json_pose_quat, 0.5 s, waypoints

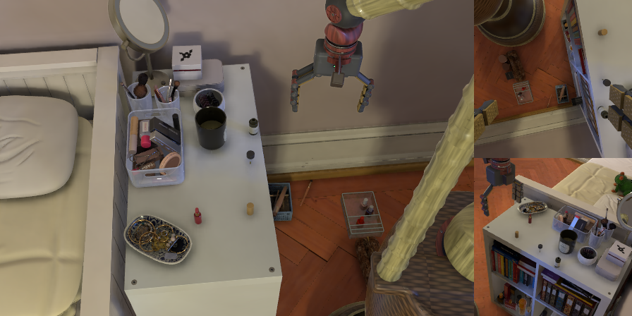R 325 320 331, 0 0 -100, 0 100 0, 132. Camera -471 441 1192, 59 6 -80, 10 -99 -1
{"arm": {"position": [0.325, 0.320, 0.331], "rotation": [0.000, 0.000, -1.000, 0.001], "gripper": 0.132}}

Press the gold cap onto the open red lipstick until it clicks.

{"arm": {"position": [0.319, 0.331, 0.316], "rotation": [0.002, 0.066, -0.998, -0.003], "gripper": 0.092}}
